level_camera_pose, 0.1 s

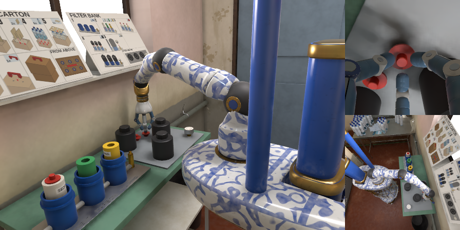R -167 488 1233, 1 100 2, 92 0 -40, 24, tips 0 -20 147, 18 10 146, -17 10 146. Base. Camera 541, -2 32 95, 100 5 0
R458622558501600502592500460024t500500500i500500500m500500500 B500500500

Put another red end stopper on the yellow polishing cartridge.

R458624558500600502592500460024i499500500
